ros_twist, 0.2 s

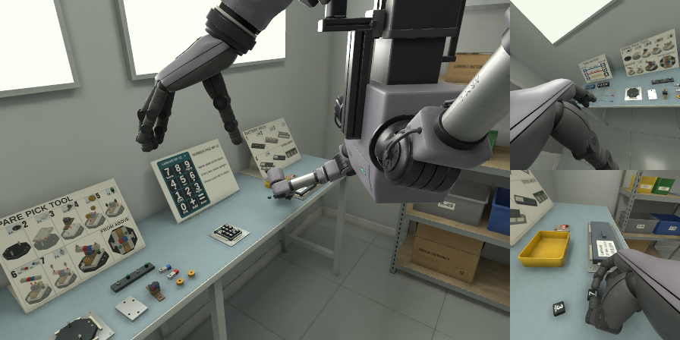R 253 -656 18, 30 -36 -88, -84 -54 -7, 4, tips 15 32 108, 22 58 110, 5 43 67, -12 41 60, -27 38 54. L 411 317 631, 0 0 -100, -100 0 0, 96, tips 15 12 123, 26 -105 124, 5 -106 125, -16 -106 122, -40 -102 103. Base. Camera 306 742 759, 5 -92 -39, -100 -4 -3

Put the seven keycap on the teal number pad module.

right_twist: {linear: {x: 0.095, y: 0.118, z: 0.060}, angular: {x: 0.04, y: -0.01, z: 0.04}}
right_gripper: {position: 0.000}
right_thumb: {thumb_x: 0.000, thumb_y: 0.000, thumb_z: 0.000}
right_index: {index_x: 0.000, index_y: 0.000, index_z: 0.000}
right_middle: {middle_x: 0.000, middle_y: 0.000, middle_z: 0.000}
right_ring: {ring_x: 0.000, ring_y: 0.000, ring_z: 0.000}
right_little: {little_x: 0.000, little_y: 0.000, little_z: 0.000}
left_twist: {linear: {x: 0.000, y: 0.000, z: 0.000}, angular: {x: 0.00, y: 0.00, z: 0.00}}
left_gripper: {position: 0.096}
left_thumb: {thumb_x: 0.000, thumb_y: 0.000, thumb_z: 0.000}
left_index: {index_x: 0.000, index_y: 0.000, index_z: 0.000}
left_middle: {middle_x: 0.000, middle_y: 0.000, middle_z: 0.000}
left_ring: {ring_x: 0.000, ring_y: 0.000, ring_z: 0.000}
left_little: {little_x: 0.000, little_y: 0.000, little_z: 0.000}
cmd_vel: {linear: {x: 0.000, y: 0.000}, angular: {z: 0.00}}
